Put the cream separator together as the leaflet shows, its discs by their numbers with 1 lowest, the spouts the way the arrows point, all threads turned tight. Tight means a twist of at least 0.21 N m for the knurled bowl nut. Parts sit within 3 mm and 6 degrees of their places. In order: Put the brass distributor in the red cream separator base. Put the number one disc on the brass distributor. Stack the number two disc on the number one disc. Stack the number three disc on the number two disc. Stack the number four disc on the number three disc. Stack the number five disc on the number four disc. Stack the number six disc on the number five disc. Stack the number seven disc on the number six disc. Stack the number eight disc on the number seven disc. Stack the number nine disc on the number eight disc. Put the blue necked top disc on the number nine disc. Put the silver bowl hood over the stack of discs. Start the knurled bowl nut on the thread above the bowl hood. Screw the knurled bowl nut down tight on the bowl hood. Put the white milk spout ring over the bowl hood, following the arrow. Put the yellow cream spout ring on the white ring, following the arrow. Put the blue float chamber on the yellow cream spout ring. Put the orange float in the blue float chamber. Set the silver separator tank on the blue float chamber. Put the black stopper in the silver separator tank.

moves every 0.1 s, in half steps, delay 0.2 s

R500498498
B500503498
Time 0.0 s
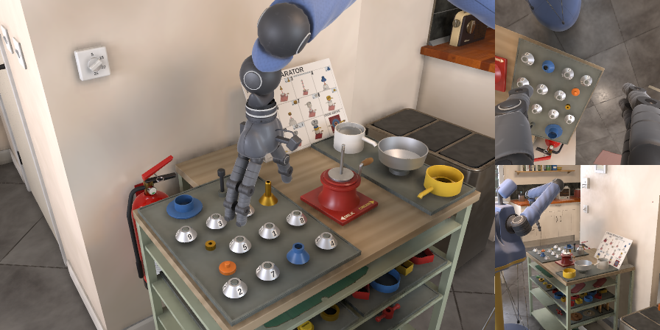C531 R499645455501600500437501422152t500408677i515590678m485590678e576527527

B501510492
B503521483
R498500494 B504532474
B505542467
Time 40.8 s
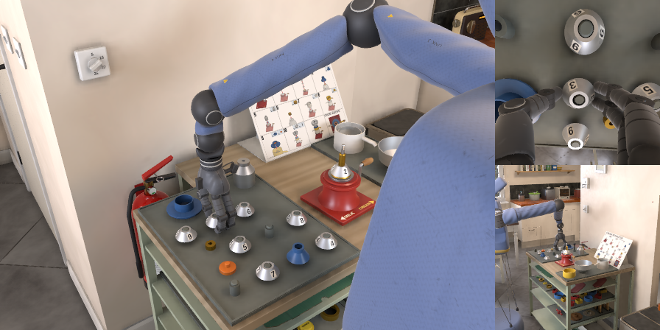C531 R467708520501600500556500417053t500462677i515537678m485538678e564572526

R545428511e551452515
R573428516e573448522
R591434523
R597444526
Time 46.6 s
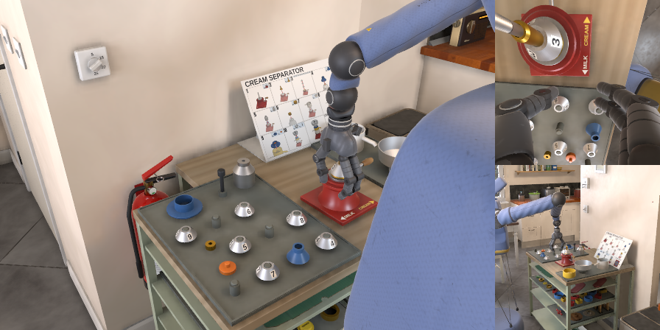C531 R551685520501600500556500417066t500455677i515543678m485544678e644548537

R472540424
R478532437
R481524451
R486514467
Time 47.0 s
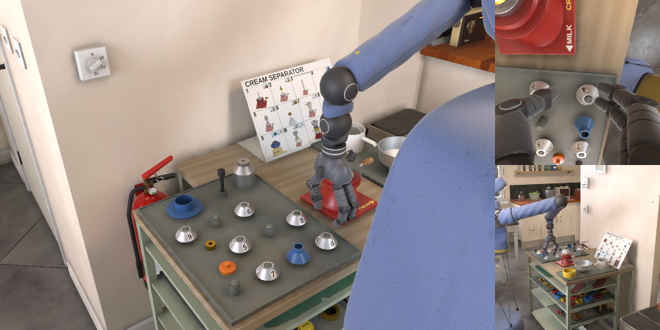C531 R544696501501600500556500417066t500455677i515544678m485544678e627557540

R493510478
Re496504500
hold
R498496498
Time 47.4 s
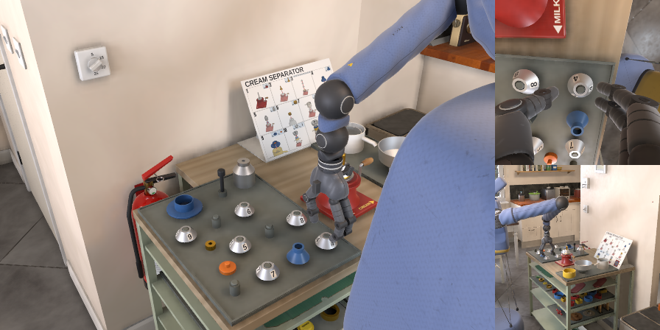C531 R542699495501600500556499417066t500455677i515544678m485544678e622559540

hold
R500500498t500501500
R502510498500502500500t500504500i500497500m500497500
R502520496t500502500i500498500
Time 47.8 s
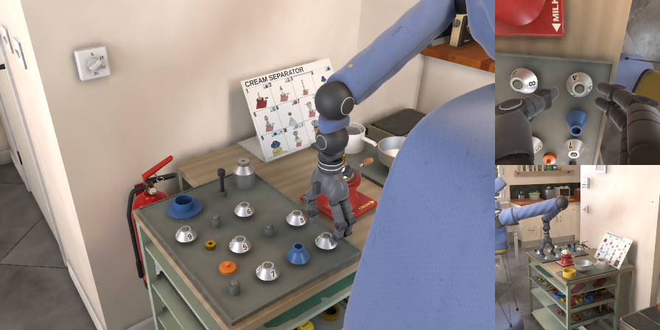C531 R542699495501600500556499417066t500455677i515544678m485544678e622558540

R500534496t500503500i500497500
R500542498t500500499i500499500m500499500
R500536498t500500499
R500522498500500500500t500499500
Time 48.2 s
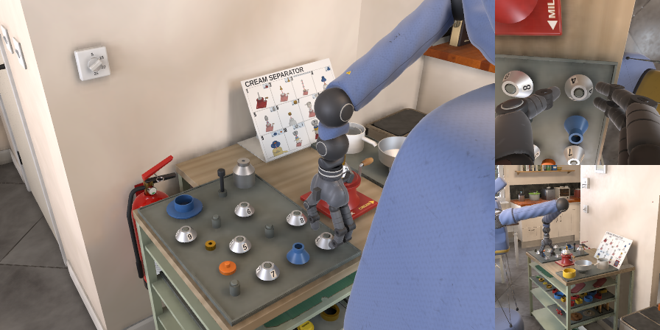C531 R543706495501600500556499417061t500458677i515541678m485541678e621564542

R498508498
R498502498
hold
Rt500504500i500496500m500496500
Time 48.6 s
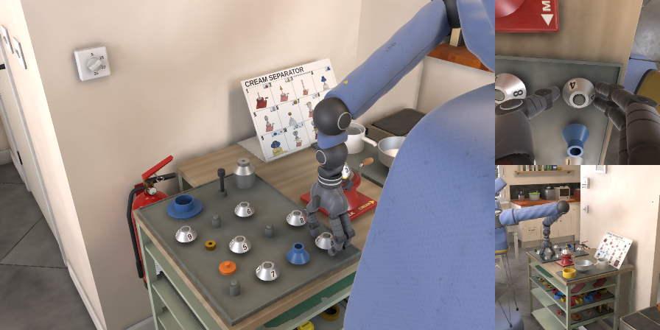C531 R543710495501600499556499417062t500457676i515541678m485541678e621567542

Rt500505500i500495500m500495500
Rt500505500i500495500m500495500
Rt500505500i500495500m500495500
Rt500502500i500498500m500498500
Rt500505499i500496499m500497499
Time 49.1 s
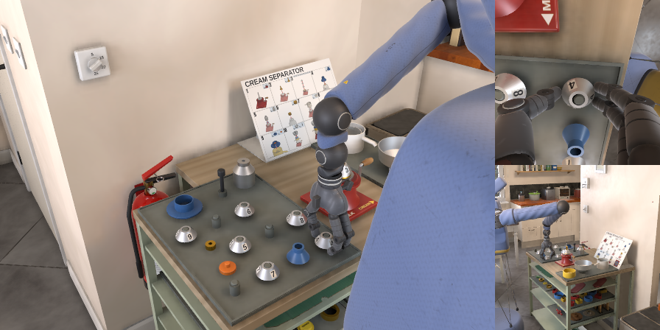C531 R543710495501600500556499417054t500461677i515537678m485537678e621567542

hold
Rt500506499i500495499m500495499
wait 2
R500488498e504488498
R500476498
R500460500
R502446504
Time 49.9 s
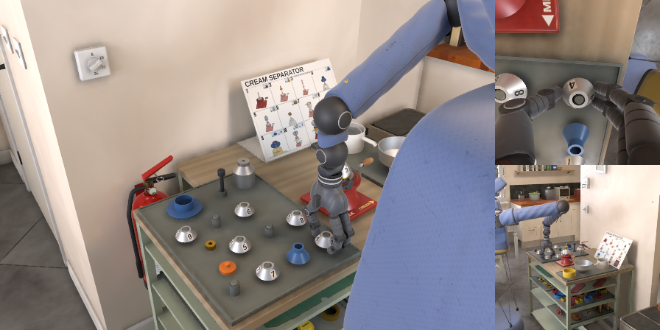C531 R543708495501600500556499417053t500462677i515537678m485537678e621565542

R505424518
R512410531e553434483
R517408547
R521412557
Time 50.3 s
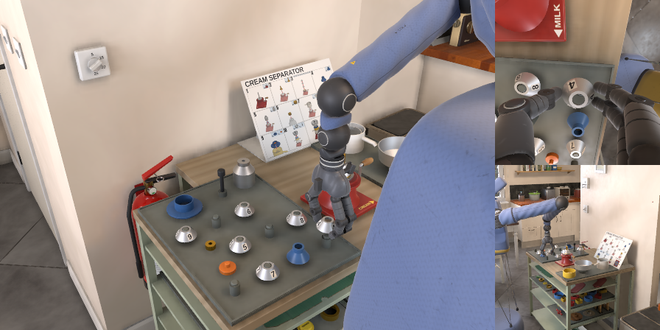C531 R544693499501600500556499417053t500462677i515537678m485537678e628554539

R524422568
R526426576e569460478
R527434582e563464478
R527438582
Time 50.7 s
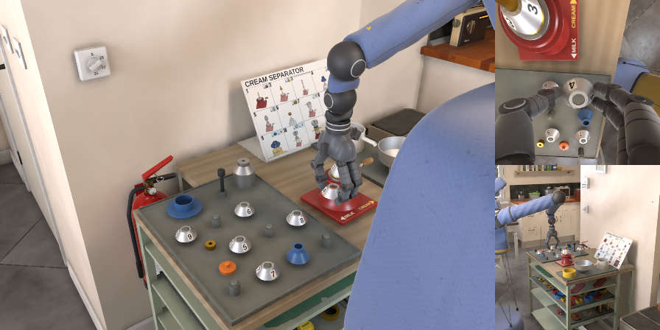C531 R549678511501600499556499417053t500462677i515537678m485537678e640546536

R529442584
R531442584
R529446580
R526452574502500498500e527480486
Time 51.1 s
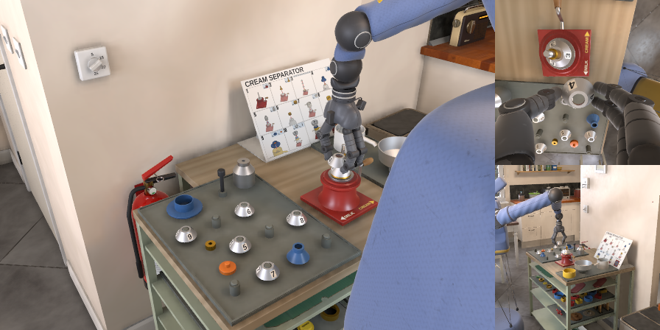C531 R555664532500600499556499417053t500462677i515537678m485537678e656538531

R519472559e515488491
R513490543
R509508523
R502512506
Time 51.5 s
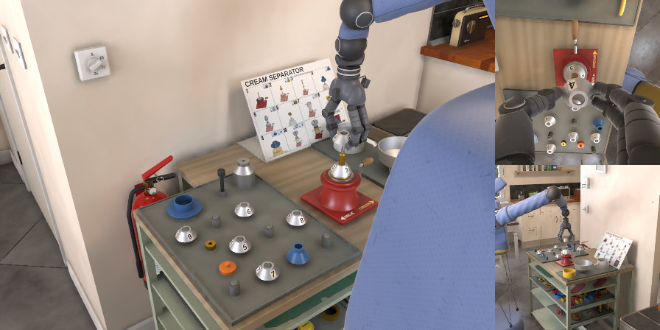C531 R560658545501600499556499417053t500462677i515537678m485537678e660535529

hold
R498500496
hold
hold
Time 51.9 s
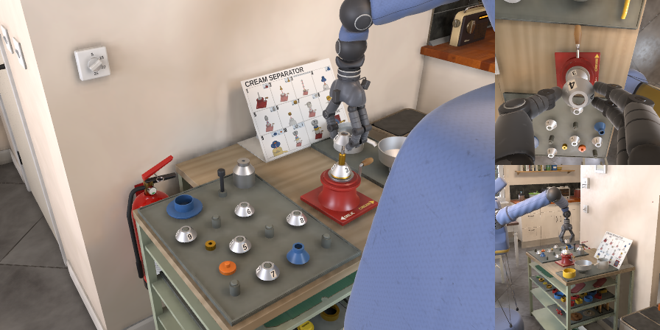C531 R560660546501600499556499417053t500462677i515537678m485537678e660536530

R498508498
R498520498
R498540498
R498554498
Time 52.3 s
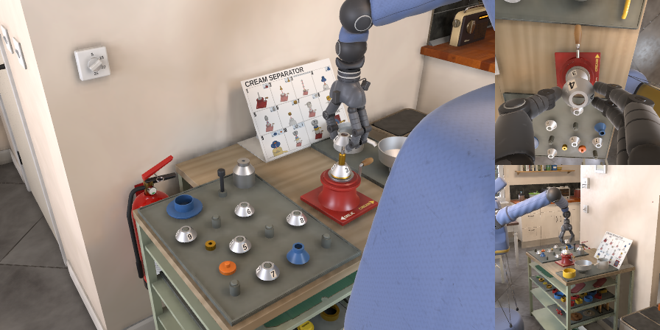C531 R560663546501600500556499417053t500462677i515537678m485537678e660538530

R498558496e491534517
R498550496e491528513
R500538496e495522510
R500530496e497524510
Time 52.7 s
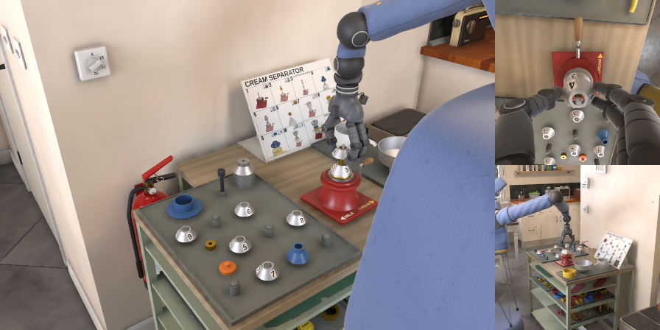C531 R560674546502600499556499417053t500462677i515537678m485537678e658544533

R498526498
R498528498
R498522498
R500514498t500504499i500497499m500497499
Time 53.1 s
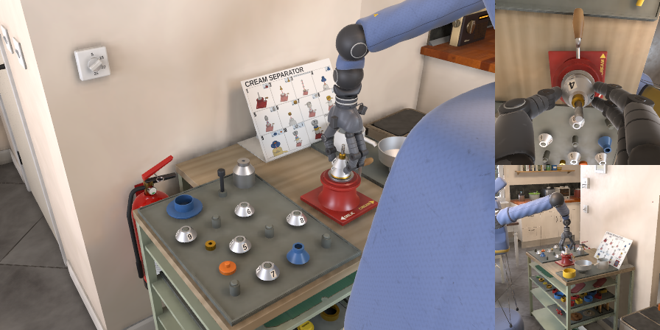C531 R560681546501600499556499417053t500462677i515537678m485537678e656548535

R500506498t500501500i500499500m500499500
Rt500499500i500501500m500501500
Rt500498500i500502500m500502500
Rt500497500i500504500m500504500
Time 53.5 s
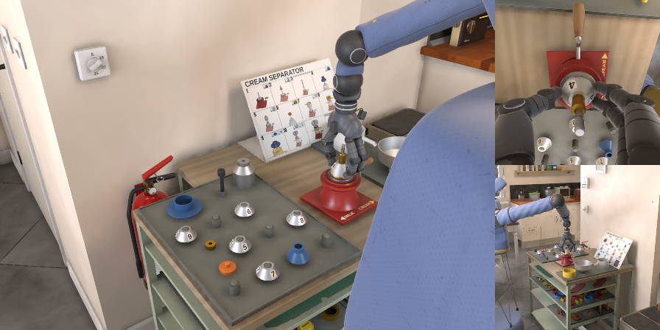C531 R560684546501600499556499417055t500460677i515538678m485538678e656549536

Rt500496500i500504500m500504500
Rt500497500
hold
hold
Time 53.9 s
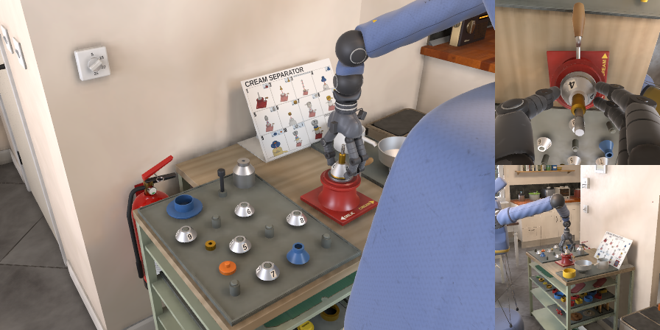C531 R560684546501600500556499417063t500456677i515542678m485542678e656549536

hold
R498484496
R494470494t500498500i500502500m500502500
R481460485
R462462472e470478496
R436482456e442488505
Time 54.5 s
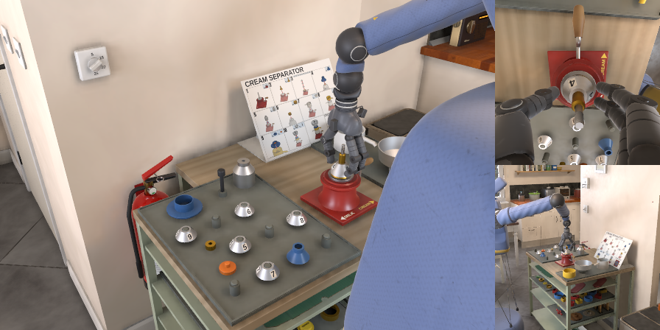C531 R560680546501600500556499417065t500455677i515543678m485543678e656547535

R417508443e421506513
R410526437e409518517
R410528437e409522515
R410528437e407524511
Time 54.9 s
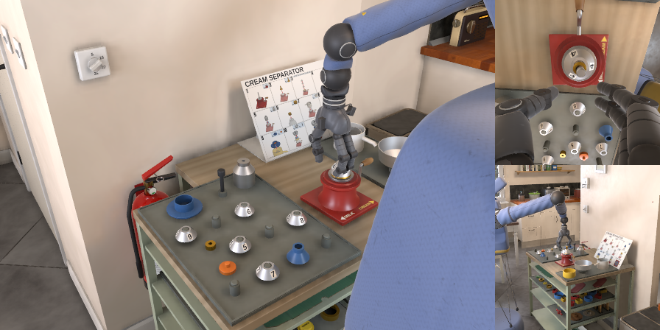C531 R546678536502600500556499417066t500455677i515543678m485543678e640546537

R410526437e407528509
R412528437e406528504
R410528437e404528500
R410528437e402530496
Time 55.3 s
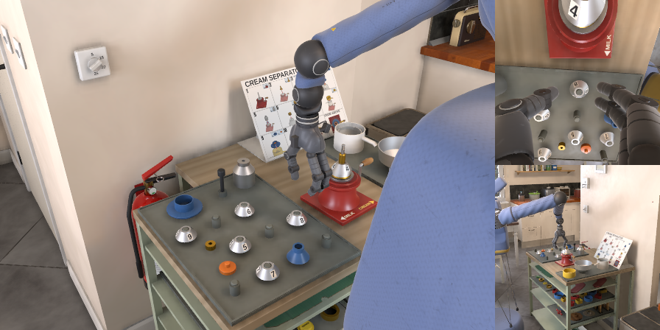C531 R527685523502600500556499417066t500455677i515543678m485543678e619550538

R412526437e404530492
R412528437e405532488
R409528439e405532484
R413526441e411532483
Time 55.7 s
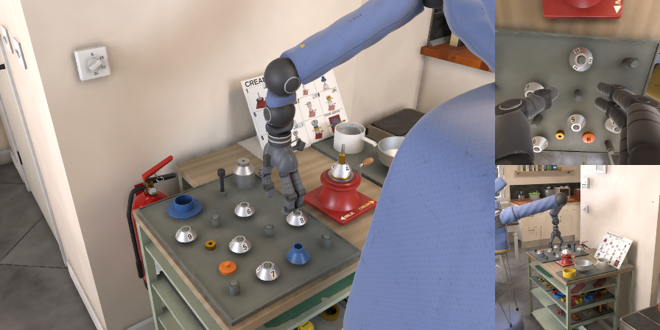C531 R511691512502600500556499417066t500455677i515543678m485544678e602554536

R421524445e419530481
R435520452e433528482
R448516461e449522485
R465508474e467516490
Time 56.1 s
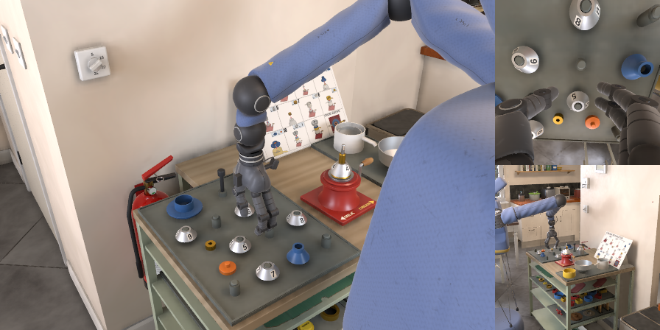C531 R493697500502600500556499417066t500455677i515543678m485544678e582560532

R479504485e482510495
R490500491
hold
hold
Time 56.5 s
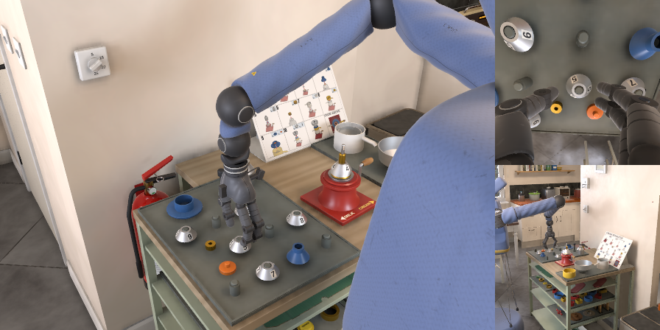C531 R484699494502600500556499417066t500455677i515544678m485544678e573563529

hold
R500510498t500502500i500499500m500499500
R500524498t500505499i500496499m500496499
R500538498t500502500i500499500m500499500
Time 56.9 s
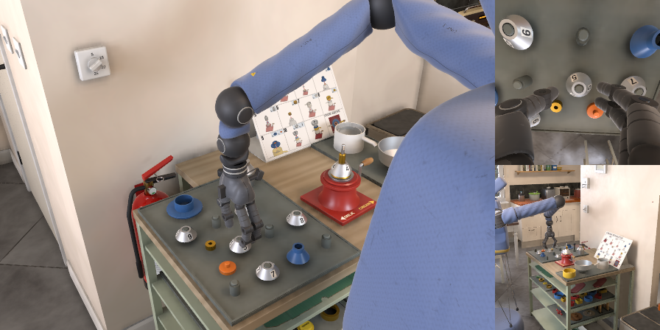C531 R484699494501600500556499417066t500455677i515543678m485543678e573564529

R500544498t500504500i500496500m500496500
R500536498t500499500i500500501m500500501
R500522498t500499500
R498508498i500501500m500501500
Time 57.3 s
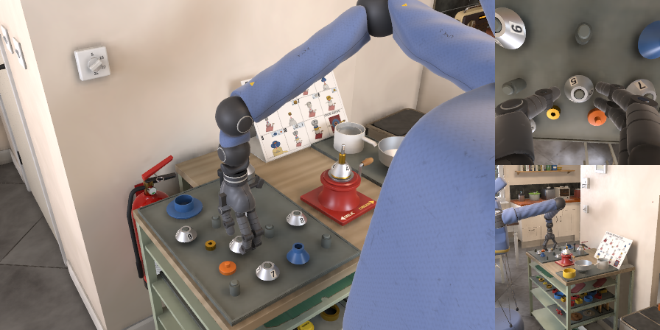C531 R484708494502600500556499417059t500459677i515540678m485540678e571570529

hold
hold
Rt500504500i500496500m500496500
Rt500505500i500495500m500495500
Rt500505500i500495500m500495500
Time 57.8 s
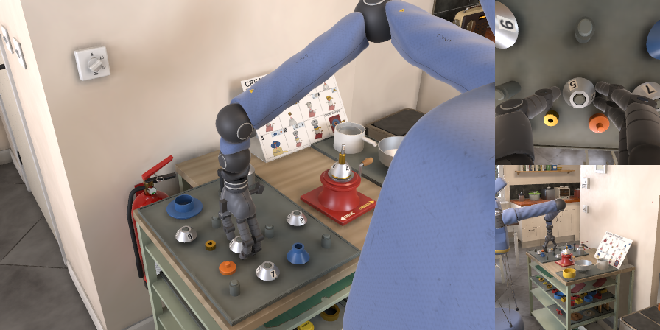C531 R484710494501600500556499417061t500458676i515541678m485541678e571571529

Rt500501500i500495500m500495500
Rt500502500i500498500m500498500
Rt500505499i500496499m500497499
Ri500497499
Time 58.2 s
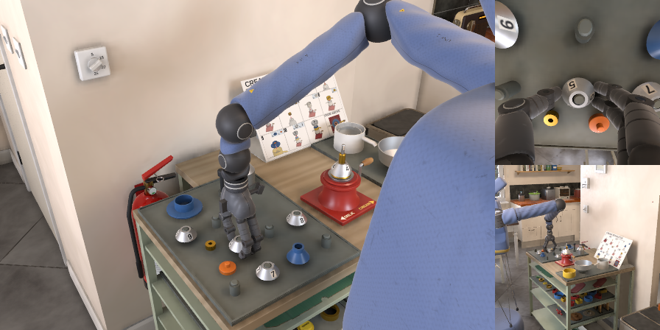C531 R484710494501600500556499417054t500461677i515537679m485537678e571571529

Rt500506499i500496499m500496499
hold
Ri500495499
hold
R500496498
R500488498
R500478498
R504460500e514472501
